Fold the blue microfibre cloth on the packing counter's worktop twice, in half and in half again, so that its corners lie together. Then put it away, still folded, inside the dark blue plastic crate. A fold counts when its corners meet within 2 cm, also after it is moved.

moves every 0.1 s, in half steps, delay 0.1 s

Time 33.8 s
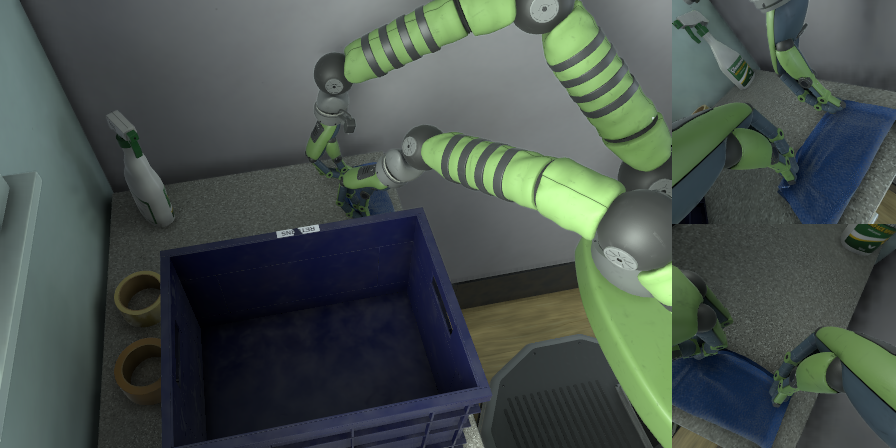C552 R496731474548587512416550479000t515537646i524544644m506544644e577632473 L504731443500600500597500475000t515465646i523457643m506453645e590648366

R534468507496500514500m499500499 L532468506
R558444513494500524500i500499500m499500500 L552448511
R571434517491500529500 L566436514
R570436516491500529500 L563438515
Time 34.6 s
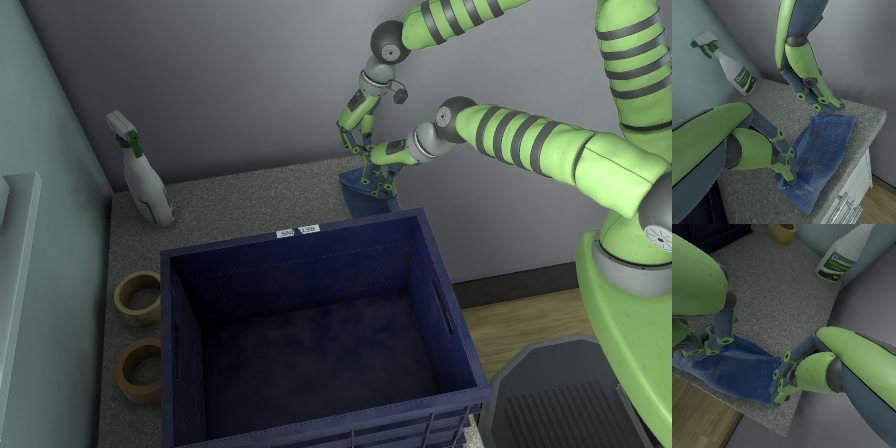C552 R509718477528596507407529477000t515537645i525545644m505545644e602618477 L517718447500600500597500475000t515465646i523457643m506453645e599637365

R456546487506500476500 L460542486
R457546487507500475500 L462544487
R462544487506500476500 L467542490
R469538490506500483500i499498499 L472536489
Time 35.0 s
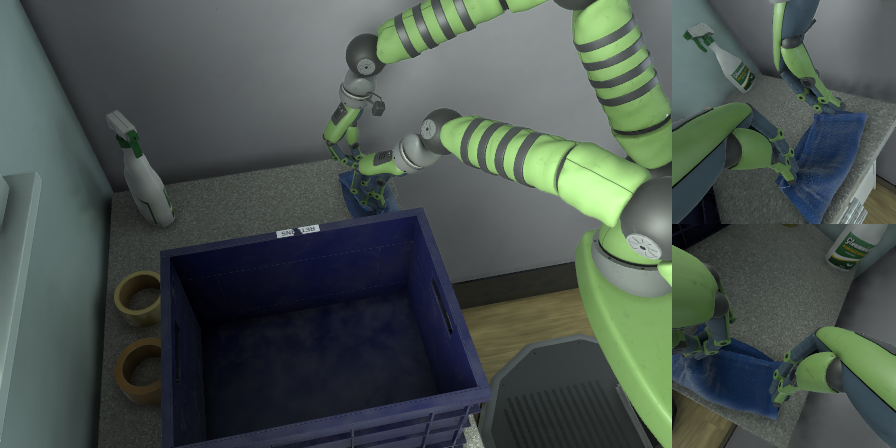C552 R502725476540591510412541478000t515537645i525545644m505545644e589624475 L510725445500600500597500475000t515465646i523457643m506453645e594642366

R474530490504500486500 L477530492
R485518493m501499499 L487518494
hold
hold
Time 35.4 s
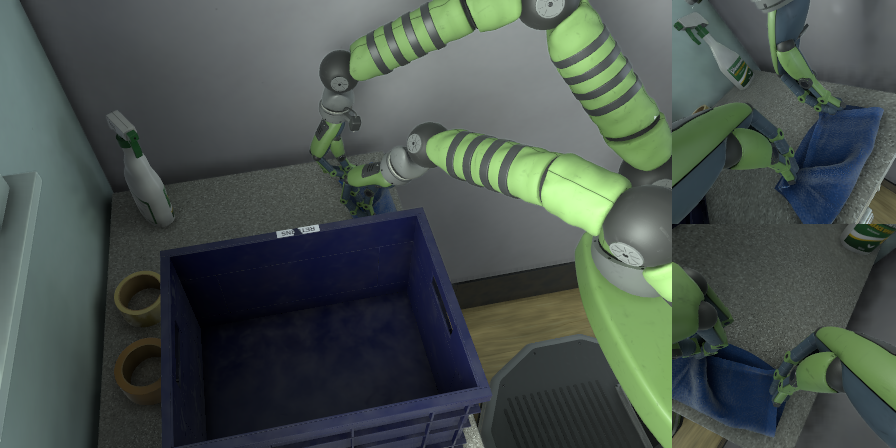C552 R497731475548587512416550479000t515537645i524545644m505545644e578631474 L505731444500600500597500475000t515465646i523457643m506453645e591646367

hold
L501498498
L501498498
hold
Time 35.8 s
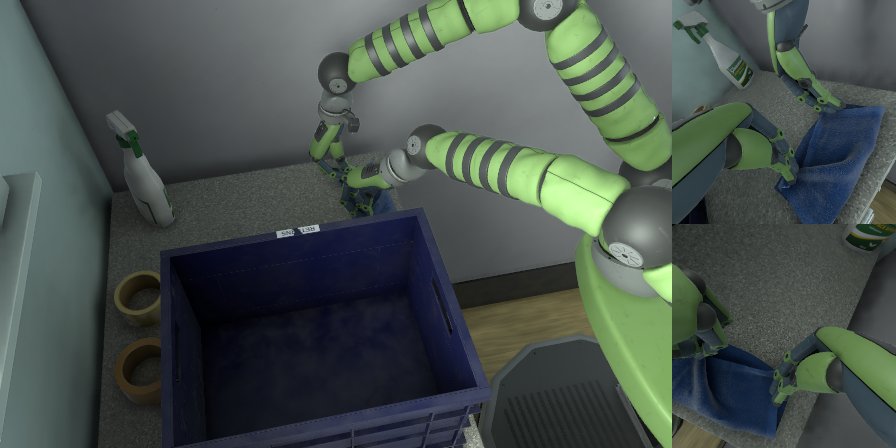C552 R497731474548587512416550479000t515537645i524545644m506546644e578631473 L505731444500600500597500475000t515465646i523457643m506453645e591646367

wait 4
Rm499499500
hold
hold
hold
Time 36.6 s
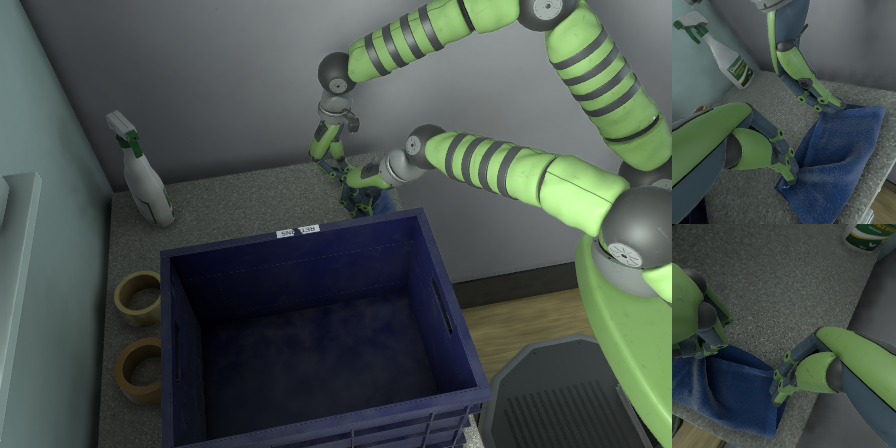C552 R497731475548587512416550479000t515537645i524545644m505545644e578631473 L505731444500600500597500475000t515465646i523457643m506453645e591647367

hold
hold
hold
hold
Rm501498499
hold
Rt500500499
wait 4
Ri499498499m499499499
hold
R504496495498494505500t500497500i500501500m500501500
R507494490495488515500t500490500i501507500m500508500
